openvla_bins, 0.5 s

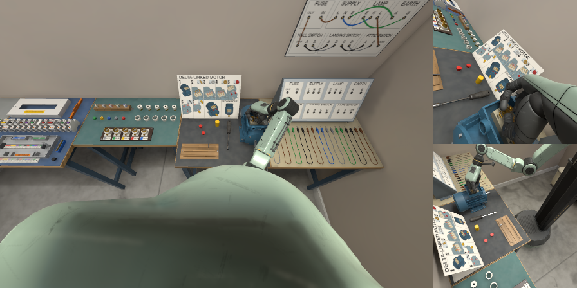R 220 -141 903, -3 44 90, -54 -76 36, 0, tips 14 47 129, 32 64 132, 8 53 86, -14 49 78. Base. Camera 914, 0 -48 -88

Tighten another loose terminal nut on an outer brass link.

128 128 128 128 128 128 0 132 126 128 124 130 128 128 128 128 128 128 128 128 128 128
